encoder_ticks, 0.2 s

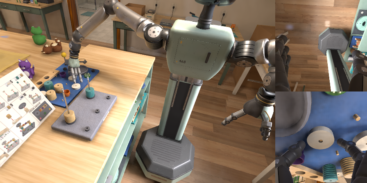R joints 49 121 -100 87 -27 20 12, 137 -797 882, 23 -13 -96, 54 84 1, 65, tips 0 -43 145, 23 102 130, 0 40 146, -23 101 131. L joints 143 48 -127 128 -74 29 -107, 415 249 1089, 0 0 -100, 0 -100 0, 126, tips 0 76 145, 23 -74 147, 0 -74 147, -23 -74 147. Torso joints 742. Base. Camera 987 -59 1611, -75 -21 -63, -31 95 7
2604,3429,906,3040,1739,2278,2181,65,0,-43,145,23,102,130,0,40,146,-23,101,131,3670,2598,602,3507,1207,2376,830,126,0,76,145,23,-74,147,0,-74,147,-23,-74,147,742,0,0,2048

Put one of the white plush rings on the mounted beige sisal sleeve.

2612,3418,886,3035,1754,2270,2184,66,0,-43,145,23,102,130,0,41,146,-23,104,128,3670,2599,602,3508,1207,2375,829,126,0,76,145,23,-74,147,0,-74,147,-23,-74,147,742,0,0,2048
